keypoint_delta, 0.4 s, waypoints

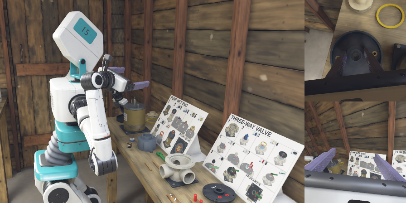R -74 193 1155, 52 7 85, 79 33 -51, 128. L -169 628 1956, 35 88 32, 67 0 -75, 57. Base. Camera 656, 1 25 97, 100 -2 0

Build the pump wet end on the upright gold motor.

R500500500 L499502500474500529527500469
